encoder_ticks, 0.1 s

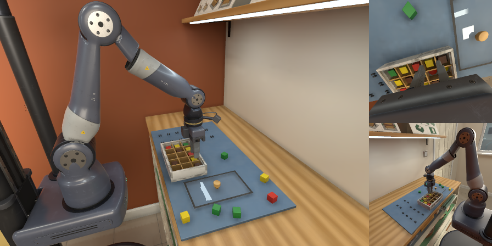R joints -5 28 100 0 52 5, 450 36 76, 0 0 -100, 0 -100 0, 31. Torso joints 498. Base. Camera 250 -600 509, 23 88 -42, 96 -27 -5
1989,2364,3187,2048,2638,2106,31,498,0,0,2048

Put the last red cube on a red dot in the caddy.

2049,2390,3131,2048,2668,2023,31,498,0,0,2048
